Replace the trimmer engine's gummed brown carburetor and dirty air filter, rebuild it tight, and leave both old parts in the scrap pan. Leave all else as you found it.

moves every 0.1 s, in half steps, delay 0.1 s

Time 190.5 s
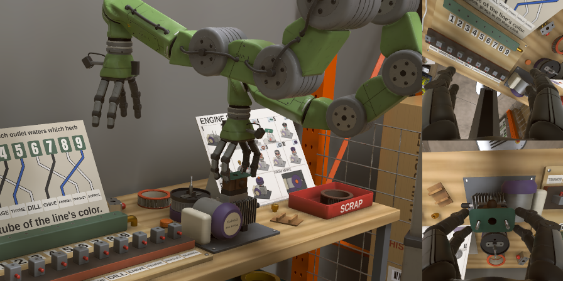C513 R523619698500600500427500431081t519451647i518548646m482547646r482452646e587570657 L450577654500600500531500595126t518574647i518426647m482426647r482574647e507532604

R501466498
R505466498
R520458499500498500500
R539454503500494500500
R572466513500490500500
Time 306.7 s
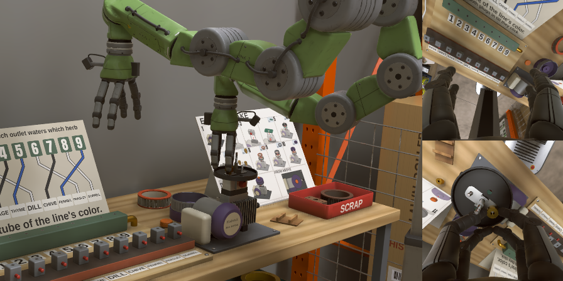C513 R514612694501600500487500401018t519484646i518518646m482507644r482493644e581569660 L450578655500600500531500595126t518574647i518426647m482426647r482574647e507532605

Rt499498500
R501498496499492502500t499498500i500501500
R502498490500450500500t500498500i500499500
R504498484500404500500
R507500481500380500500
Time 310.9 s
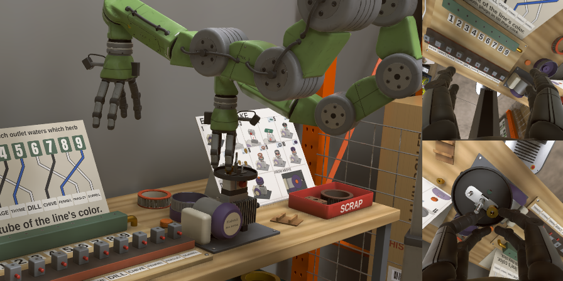C513 R514612694501600501487501401024t517479646i518518645m482510644r482490644e581569660 L450578655500600500531500595126t518574647i518426647m482426647r482574647e507532605

R492462533499508502500t500503500m500503500r500497500
R485476565500514500500t501502500i500501501m500507502r500493502
R484492592501520498500t501500500i500502501m500508502r500492502
R490502605500524500500i500502501m500507502r500493502
R506512606500526500500e474490554
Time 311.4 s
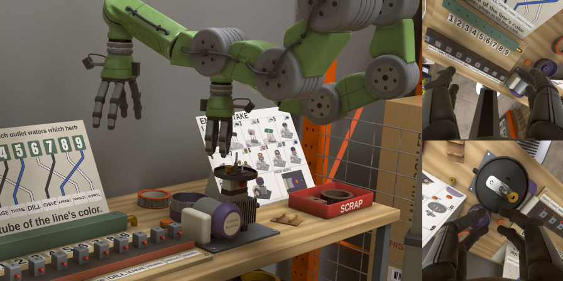C513 R511606712501600500474500403023t518480646i518519646m482518646r482482646e572564670 L450578655500600500531500595126t518574647i518426647m482426647r482574647e507532605

R527520601502528501500m500503501e492494546
R551530587502528501500
R570538572502528501500i500501500
R582548551502528501500
R585556535504528501500
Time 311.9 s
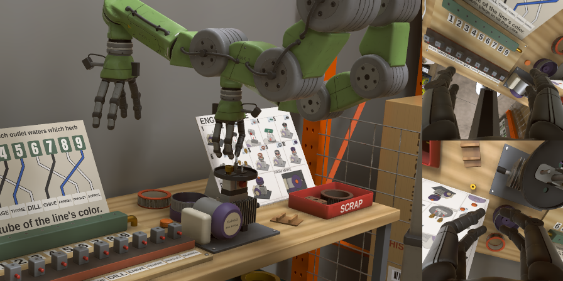C513 R521614732501600499453500412024t518480646i518520646m482520647r482480646e573565678 L450578655500600500531500595126t518574647i518426647m482426647r482574647e508532605

R584570522502528501500
R576578515502526501500
R561588507503526499500
R548592503503526499500
R529580498500520500500
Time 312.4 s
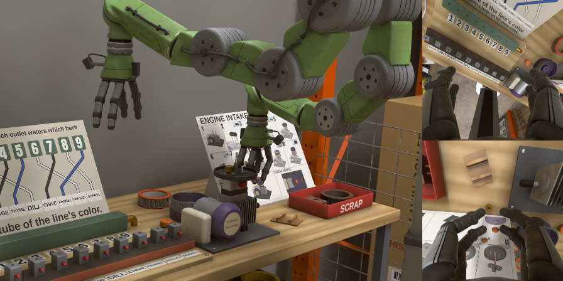C513 R540634737500600500434500425025t518480646i518520646m482520647r482480646e583574674 L450578655500600500531500595126t518574647i518426647m482426647r482574647e507532605

R514562497502512501500
R505534498502506501500
R503514497
hold
hold
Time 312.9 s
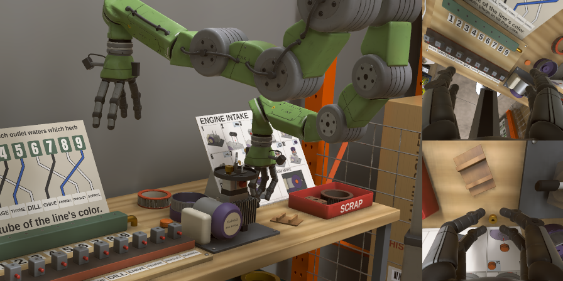C513 R543645738500600500428500431025t518480646i518520646m482520647r482480646e585577673 L450578655500600500531500595126t518574647i518426647m482426647r482574647e507532605

R501498498
hold
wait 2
R501518496
R501540496
R501546496
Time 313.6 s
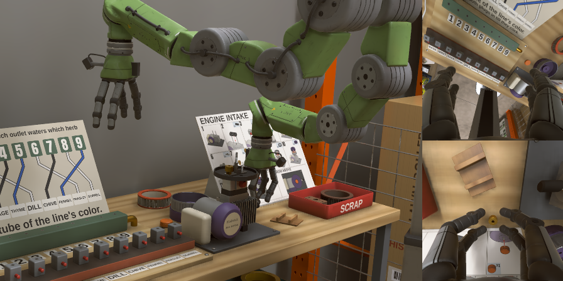C513 R543649737500600500428500431025t518480646i518520646m482520647r482480646e585578673 L450578655500600500531500595126t518574647i518426647m482426647r482574647e507532605

R501536496
R501518496
hold
R501498498
Rt500502500i500498500m500497500r500502500
Rt500504500i500496500m500495500r500504500
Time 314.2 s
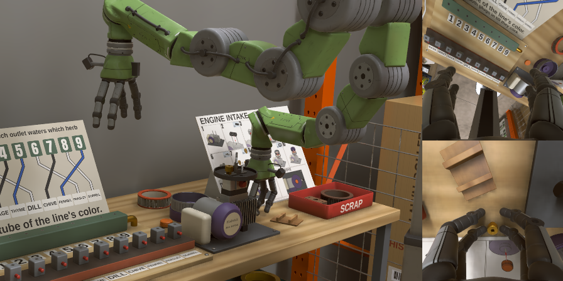C513 R543654737500600500428500431025t518480646i518520646m482520647r482480646e585579674 L450578655500600500531500595126t518574647i518426647m482426647r482574647e507532605

Rt500504500
Rt500504500i500496500m500495500r500504500
Rt500504500i500496500m500499500r500499500
Rt500501500i500498500r500500501
Rt500502499i500496498m500493497r500506498
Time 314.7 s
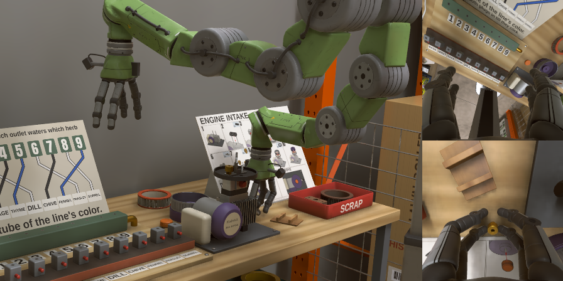C513 R543654737500600500428500431014t518486646i518515646m482516647r482483646e585579674 L450578655500600500531500595126t518574647i518426647m482426647r482574647e507532605

Rt500506497i500490496m500486495r500513495
Rt500511495i500484493m500480492r500520492
Ri500486494m500480492r500520492
Ri500492496r500519492
Rt500499500i500502500m500490496r500510496
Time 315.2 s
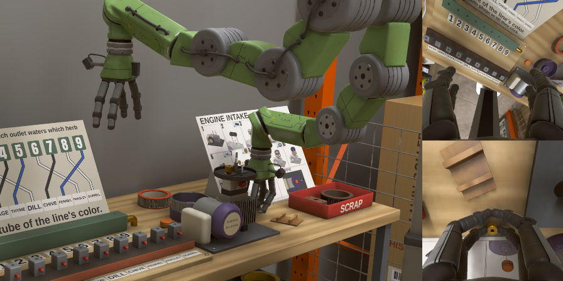C513 R543654737500600500428500431000t518493643i518505642m482514646r482484646e585579674 L450578655500600500531500595126t518574647i518426647m482426647r482574647e507532605

Rt500494502i500508503m500496499r500504499
Rt500495502i500507503
Rt500498501i500502501m500493497r500507497
Rt500506498i500492497m500485494r500515494
Rt500510496i500486494m500480491r500520492
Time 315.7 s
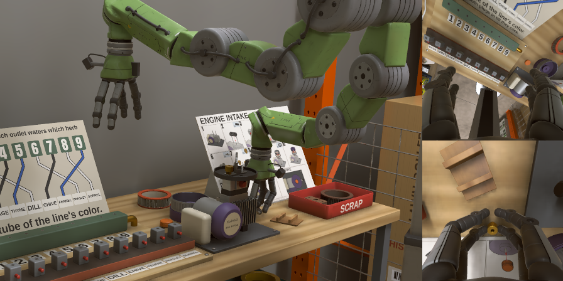C513 R543654737500600500428500431006t518488645i518510644m482515646r482484646e585579674 L450578655500600500531500595126t518574647i518426647m482426647r482574647e507532605

Ri500489495
Rt500502499i500496498m500485494r500515494
Rt500495502i500507503m500495499r500505499
Rt500494502i500508503m500496499r500504499
Ri500506502
Rt500503499i500496498m500488495r500511496
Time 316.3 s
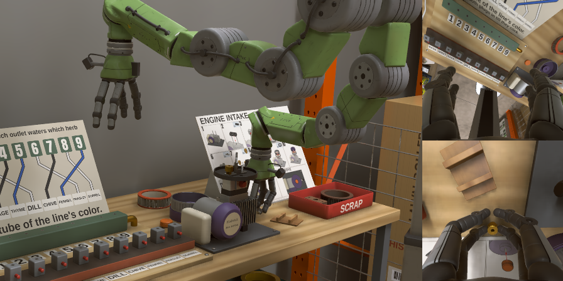C513 R543654737500600500428500431007t518488645i518511645m482515647r482484647e585579674 L450578655500600500531500595126t518574647i518426647m482426647r482574647e507532605

Rt500509496i500487494m500481491r500518492
Rt500510496i500487494m500480491r500520491
Rt500506497
R501494496t500498501i500503502m500491497r500509497
R501474496t500494502i500508503m500496499r500504499
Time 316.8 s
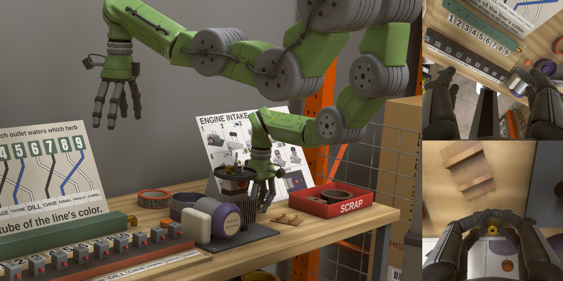C513 R543654737500600500428500431000t518492643i518505642m482514646r482484646e585579674 L450578655500600500531500595126t518574647i518426647m482426647r482574647e507532605

R501452496500496500500t500495502
R499434497500478500500t500499500i500502500m500493497r500507497
R498426495500454500500t500506498i500492497m500485494r500515494
R496420492500428500500t500510496i500486494m500480491r500520491
R496420488500410500500
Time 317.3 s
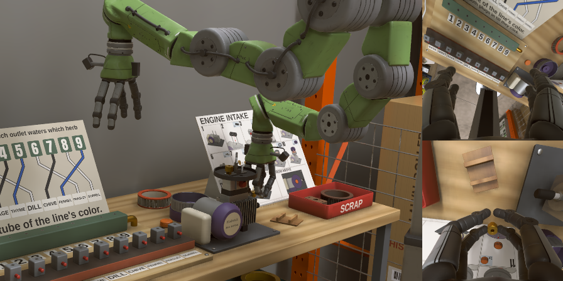C513 R542639737500600501451500413000t518493643i518505642m482514646r482484646e586576672 L450578655500600500531500595126t518574647i518426647m482426647r482574647e507532605

R493422483501402498500t500502499i500496498m500485494r500515494
R491422478501400498500t500495502i500507503m500495499r500505499
R489424472499398497500t500494502i500508503m500496499r500504499
R484428467498398499500
R479434458498398499500t500503499i500496498m500488495r500511496
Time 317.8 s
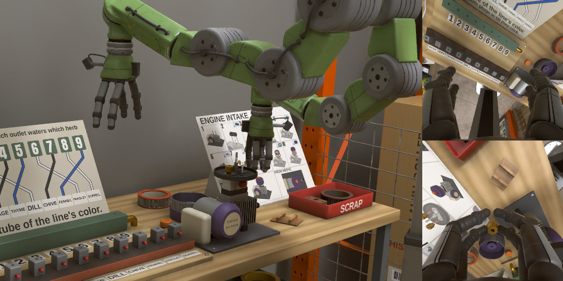C513 R540621732500600501527501404007t518488645i518511645m482515647r482483646e586572670 L450578655500600500531500595126t518574647i518426647m482426647r482574647e507532605

R477440451498400499500t500509496i500487494m500481491r500519492
R474450444498400499500t500510496i500486494m500480491r500520492
R469460438500400500500t500506497i500491496
R468472431500400500500t500499500i500502501m500490496r500510496
R468480431500406500500t500494502i500508503m500496499r500504499
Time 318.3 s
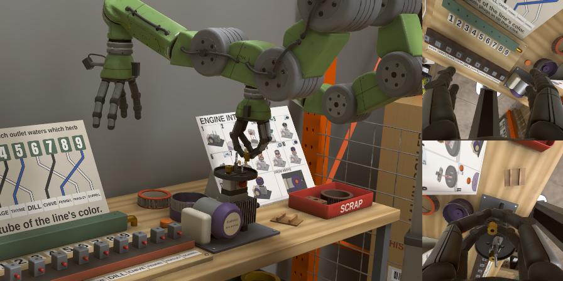C513 R533608719499600501592501460000t518493643i518505642m482514646r482484646e586564665 L450578655500600500531500595126t518574647i518426647m482426647r482574647e507532605

R471490439498428499500t500495502
R477494451498452499500t500499501i500503501m500493497r500508497
R488498470498476499500t500506498i500492497m500485494r500515494
R495498485500490500500t500510496i500486494m500480491r500520491
hold
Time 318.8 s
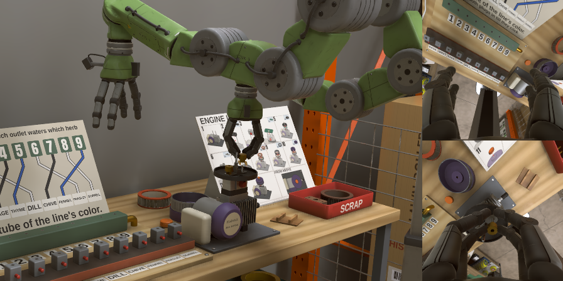C513 R527607707500600500600500507000t518492644i518507643m482514646r482484646e587561661 L450578655500600500531500595126t518574647i518426647m482426647r482574647e507532605

R501498498499500502500t500502499i500496498m500485494r500515494
Rt500495502i500507503m500495499r500505499
Rt500494502i500508503m500496499r500504499
hold
Rt500503499i500496499m500489496r500511496
